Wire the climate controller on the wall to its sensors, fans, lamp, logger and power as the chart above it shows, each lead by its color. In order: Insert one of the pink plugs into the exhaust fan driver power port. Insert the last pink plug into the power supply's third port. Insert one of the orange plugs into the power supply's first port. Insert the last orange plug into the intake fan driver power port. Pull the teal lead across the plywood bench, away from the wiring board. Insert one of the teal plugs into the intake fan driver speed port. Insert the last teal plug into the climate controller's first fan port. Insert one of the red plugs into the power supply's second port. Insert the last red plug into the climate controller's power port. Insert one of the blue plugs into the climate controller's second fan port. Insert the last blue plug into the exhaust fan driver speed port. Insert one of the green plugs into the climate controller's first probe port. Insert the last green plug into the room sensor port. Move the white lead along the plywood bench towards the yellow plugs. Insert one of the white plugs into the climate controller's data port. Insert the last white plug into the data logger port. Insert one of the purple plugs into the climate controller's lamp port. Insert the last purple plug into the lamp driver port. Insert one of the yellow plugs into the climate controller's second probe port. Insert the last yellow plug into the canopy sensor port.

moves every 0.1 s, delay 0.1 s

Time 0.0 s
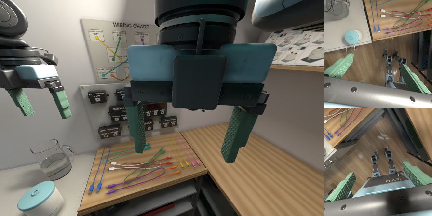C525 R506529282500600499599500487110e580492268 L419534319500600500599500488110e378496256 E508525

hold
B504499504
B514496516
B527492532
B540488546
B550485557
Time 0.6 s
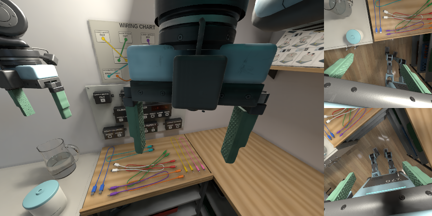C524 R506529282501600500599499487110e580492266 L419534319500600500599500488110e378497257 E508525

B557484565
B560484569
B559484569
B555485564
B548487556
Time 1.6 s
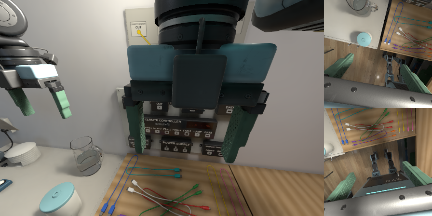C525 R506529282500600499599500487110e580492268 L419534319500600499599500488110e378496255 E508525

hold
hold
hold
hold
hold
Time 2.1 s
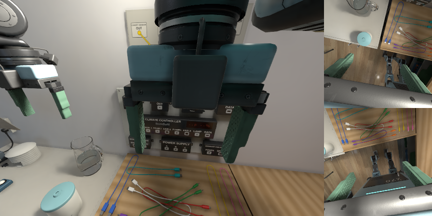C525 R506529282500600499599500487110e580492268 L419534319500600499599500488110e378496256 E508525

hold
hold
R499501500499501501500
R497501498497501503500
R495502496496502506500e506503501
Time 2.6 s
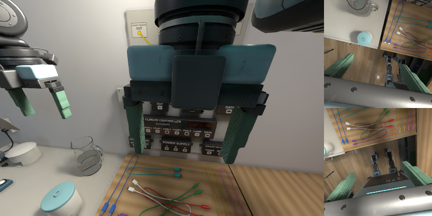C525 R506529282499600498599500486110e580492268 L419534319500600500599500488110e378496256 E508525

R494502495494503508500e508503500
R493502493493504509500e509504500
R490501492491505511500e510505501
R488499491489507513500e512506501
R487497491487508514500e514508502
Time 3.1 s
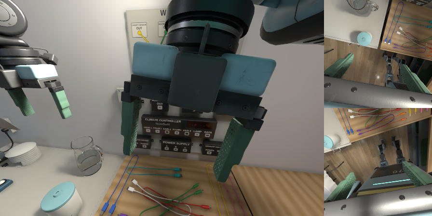C525 R502530278482597486596515478110e584494269 L419534319500600500599500488110e378497256 E508525

R487495491486509516500e515510502
R485491492484511517500e517510501
R485487494482513518500e518512501
R485482496480515519500e519512500
R486479500478516520500e521515500
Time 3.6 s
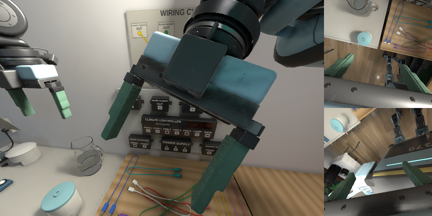C525 R494525274449580467582532452110e592499269 L419534319500600500599500488110e378496256 E508525

R487474505476518521500e522514498
R490472511474520521500e522516498
R494468519472522520500e522517497
R499468527470523520500e523519496
R504469536468524520500e523519495
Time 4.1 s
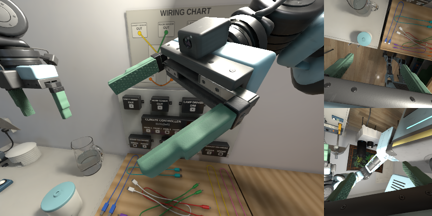C525 R488510280413536466544523413110e604507268 L419534319500600499599500488110e378496256 E508525

R511473544467526520500e523519493
R518479552465527519500e523520492
R526487558463527518500e524521490
R533495562462528517500e522520489
R540508564461528516500e521520488
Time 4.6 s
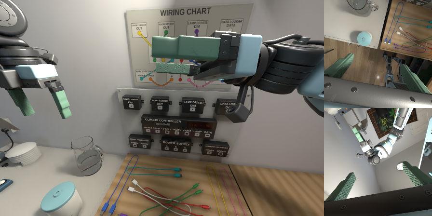C525 R498500307400492506497467406110e616517264 L419534319500600500599500488110e378496256 E508525

R547519564460528516500e520520487
R552529560459528515500
R555538553459528514500
R555542543459527514500e516516485
R555545532459525515500e514512484
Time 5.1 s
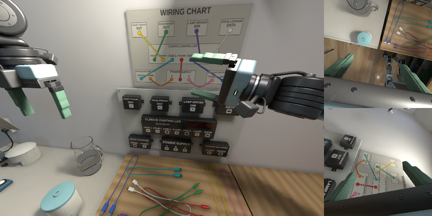C525 R524514338422494562478409464110e626526257 L419534318500600500599500488110e378496256 E508525

R553545522460524515500e512507483
R550543512461524515500e510504484
R545543503462523514500
R541539494464522514500
R537540486465521513500
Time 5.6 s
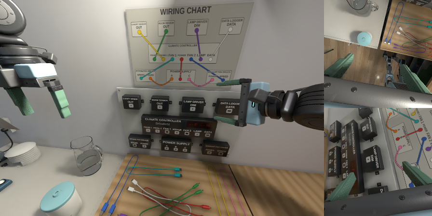C525 R551537345452532582506408539110e633530248 L419533318500600500599500488110e378496256 E508525

R533539480467520512500
R529536475469518510500
R524533471470517509500
R520529468472515508500
R517525467474514506500
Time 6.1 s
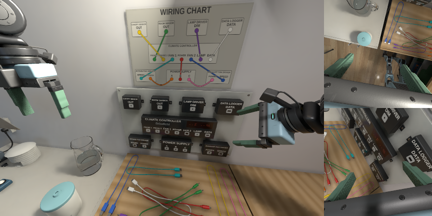C525 R567557332469569566543448574110e636532241 L419533318500600500599500488110e378496256 E508525

R514521467476512505500
R512517468478511504500
R510514470481509504500
R507511473484507503500
R506509476486506502500
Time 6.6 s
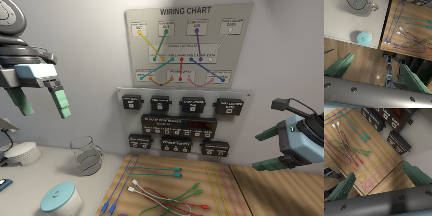C525 R574566315473588540562485577110e639534236 L419533318500600500599500488110e378496256 E508525

R505506480488505501500
R504504485490504501500
R503503489493503500500
R501502493496501500500
R500501497
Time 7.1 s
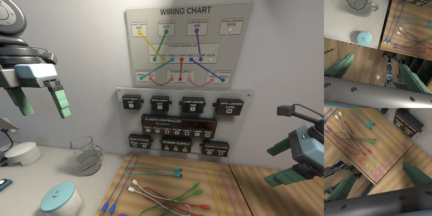C525 R576569306474593525568499573110e639534234 L419533318500600500599500488110e378496256 E508525

hold
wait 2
L499500500
L497500499
L493500499501499499500
L489501498e493502492
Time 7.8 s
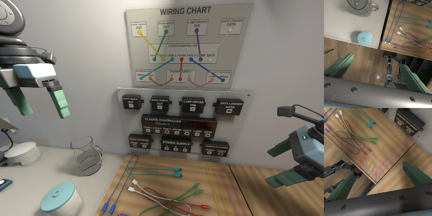C525 R576569305474593525568500574110e639535234 L418533318500600500599500488110e378497256 E508525

L484502497502498499500e491503489
L481502496502498499500e489506487
L478504495502498498500e487510486
L476505494502498498500e485512484
L475508494503498497500e483515483
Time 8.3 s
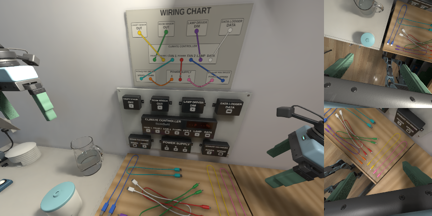C525 R576570305474593524568500574110e639535234 L410535317502600503600498491110e372500250 E508525

L474511493503499496500e482519483
L475513492502499496500e482522483
L476516492502500496500e483524485
L479519494502501495500e483528486
L483522495503502495500e484530489
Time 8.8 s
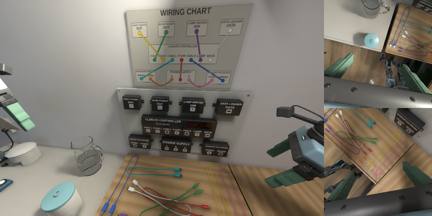C525 R576570306474593525568500574110e639535234 L395542312511599508599490492110e363511241 E508525

L488524496503503495500e485533492
L494525498502505494500e487534497
L500528501502507494500e489536501
L506527503503509495500
L512526505503511495500e494536509
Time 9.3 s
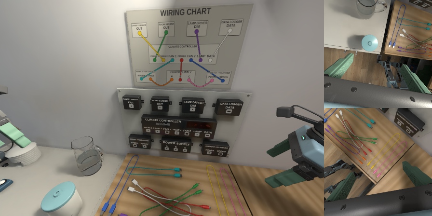C525 R576570306474593525568500574110e639535234 L392556312522597512596480482110e355530238 E508525

L518524507504512495500e497535514
L524522509504513496500e499532517
L529519510505514497500e502529522
L532516511505515498500e504526525
L535512511506515499500e507522527
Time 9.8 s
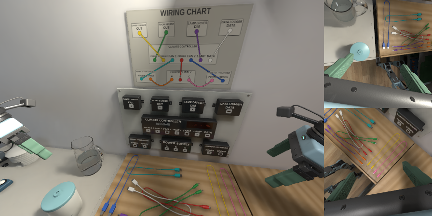C525 R576570306474593525568500574110e639535234 L404568316532594512587475458110e354548246 E508525

L537507510506516500500e508516527
L537506508506516500500e511513529
L536503507506515501500e511509527
L535502506507515502500e512506526
L534499505507514502500e512503525
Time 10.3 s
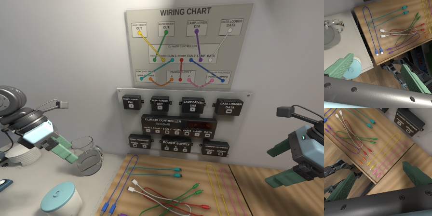C525 R576569306474593525568500574110e639535234 L423571321535593513571482432110e359556261 E508525

L531498504506513503500e512500523
L528498502506512503500e512498521
L525497501506511503500e510496517
L521498501505509503500e509497515
L517496501504507502500e507497512
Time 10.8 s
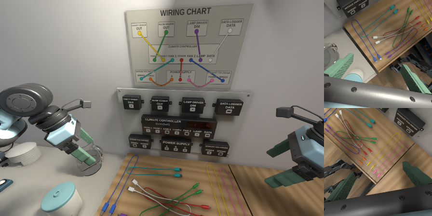C525 R576570306474593524568500574110e639535234 L438571322533593515556494417110e365556273 E508525

L513499500503506502500e506497509
L509499499502504501500e504498506
L505498500501502501500e501499503
L502500500
hold
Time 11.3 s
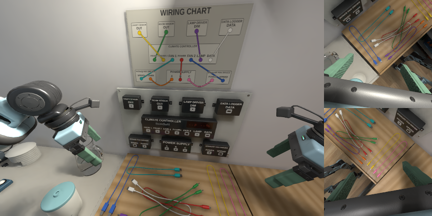C525 R576569305474593524568500574110e639535234 L444569322531593517547500412110e368554278 E508525

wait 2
E491511
E477528
E467539
E472534
hold
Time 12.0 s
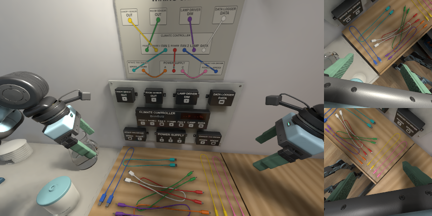C529 R571568311472593523562500578110e639533245 L438568319530593519554500416110e365553269 E503530

hold
hold
hold
hold
hold
R500506498500495500460
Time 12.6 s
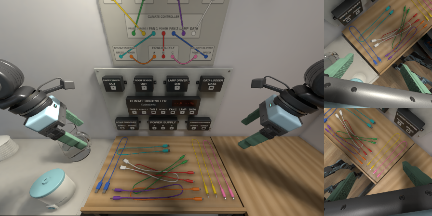C534 R566566316471593521558500582110e638532253 L433566316529594521559500419110e363551262 E500534

R501512496500489500460
R501520494500481500460
R501526492500475501460 L501500500
R502531491500472501460e503509497
R503532490500470500462
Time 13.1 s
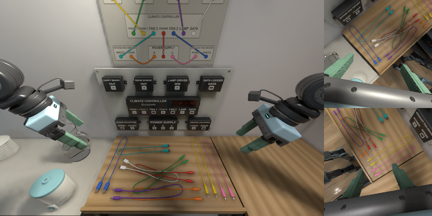C534 R566576313465593510530501595057e639536252 L433566316529594521559500419110e363551262 E500534

R503532490501469500500
R503533489500469501500
R503532490500469501500
R503532490500468500500
R504532490500469500500e495507512
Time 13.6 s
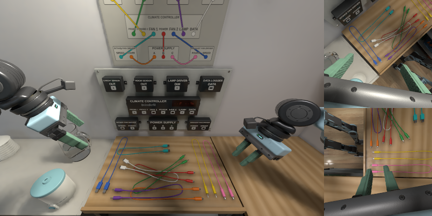C534 R568594307463592489473500596026e639541254 L433567316529594521559500419110e363551262 E500534

R504532489500469500500e494505513
R504532490500469500500
R505532490500469500500
R505533491500469500500
R505532491500469500500
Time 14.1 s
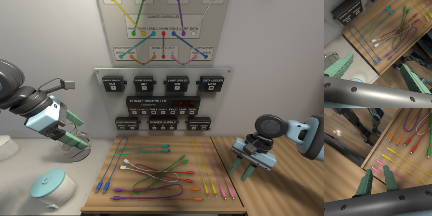C534 R570611302474592470424500565026e636545261 L433566316529593521559500419110e363551262 E500534

R506533491500469500500e491508515
R506532491499469500500e490506516
R506530492499471500500
R505527493500474500500
R504521495500480500500
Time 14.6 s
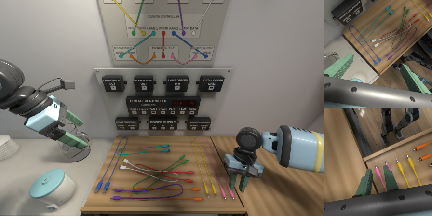C534 R573628297494591459401500515026e630550269 L433566316529594521559500419110e364551262 E500534

R502514496500486500500
R501507498500493500500
hold
hold
R501502500496502500500
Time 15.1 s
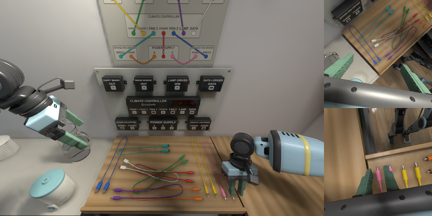C534 R574633295501591458400500497026e628553272 L433566316529593521559500419110e364551262 E500534

R501505500491504500500
R501509501485506500500
R501511502481508501500
R500511502481508501500
R500510502484506502500
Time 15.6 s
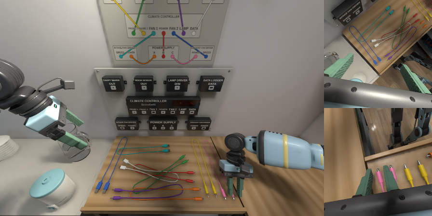C534 R575637296495578438400500508026e624557277 L433566316529594521559500419110e364551262 E500534

R500511502490504501500e487510510
R501513502495502500500e490507507
R501513502498501500500
R500512502
R500511502
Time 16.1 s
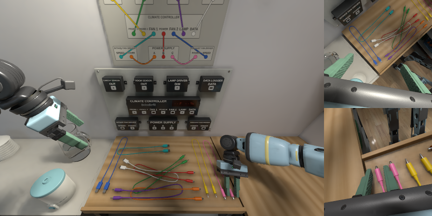C534 R575642297491568428401500513026e617563282 L433567316529593521559500419110e364551262 E500534

L501501502500501500500
hold
L501500502500500500500
hold
R501507503505500500500
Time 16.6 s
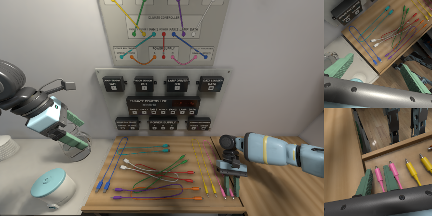C533 R575642297491567427401501513027e616564283 L433567316529593521558500419110e364552263 E500534

R501505504506500500500
R501504506507500500500
R501503508506500500500
R501503508505500500500
R501503507
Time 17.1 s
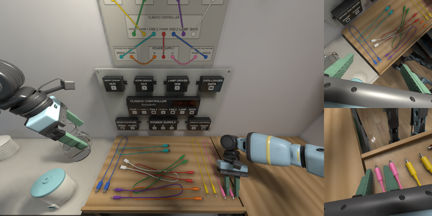C533 R575642298491571430401501513026e618563282 L433567316529593521558500419110e364551262 E500534

hold
hold
R501502507
R501502509503500500474
hold
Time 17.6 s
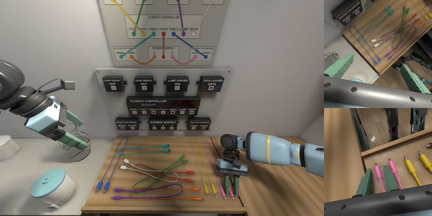C534 R575642299491571431401501514026e617563282 L433567316529593521558500419110e363551262 E500534

hold
hold
R500500501
R500493501
R500484501
R500479500
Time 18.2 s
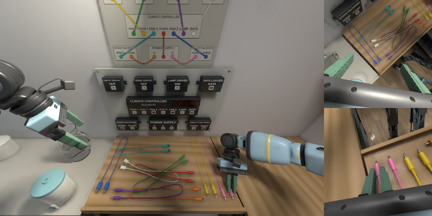C534 R575641300491573432401500513011e618562281 L433567316529593521558500419110e363551262 E500534

R500481499e504489499
R500489500
hold
hold
R498499502499505500500
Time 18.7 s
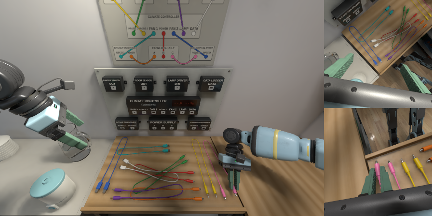C534 R575633300491573432401500514011e620558281 L433566316529593521558500419110e363551262 E500534

R495498504499511500500 L500500500
R492497507500519501500
R489496510501526501500
R488494512500530500500e512497488
R487494513500531500500e512496487
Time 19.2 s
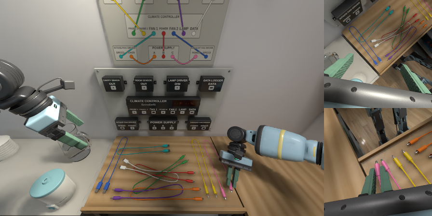C534 R572632303473573437408500539011e622558278 L433566316529593521558500419110e363551262 E500534

R488494514500531500500e514497484
R488494515500531500500e515498482
R489494515500531500500e514497482
R489493516501531501500e514496481
R490494516501532501500e514496480
